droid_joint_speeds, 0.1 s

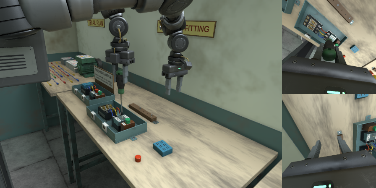R joints 101 9 -123 71 -64 20 59, 617 -149 982, 0 0 -100, -100 -7 0, 54. L joints 120 -13 -119 105 -49 18 -123, 407 -52 1039, 2 0 -100, 49 -87 1, 34. Torso joints 804. Camera 73 -736 1272, 50 78 -36, 85 -53 2

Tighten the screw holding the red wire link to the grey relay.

[0.01, 0.01, 0.00, 0.01, 0.00, 0.00, 0.00, 0.51, 0.17, -0.08, -0.17, 0.04, 0.28, 0.04, -1.81, 1.00, -0.002]
